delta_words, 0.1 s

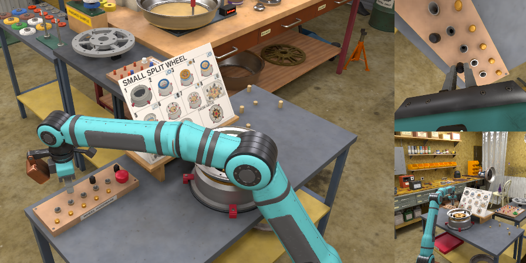R -382 947 963, 0 100 0, 33 0 -94, 18. Base. Camera 986, 1 60 80, 100 -2 0

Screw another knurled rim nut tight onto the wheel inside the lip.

R right 11 up 59 away 3 ccw 6 close 7 B500500500
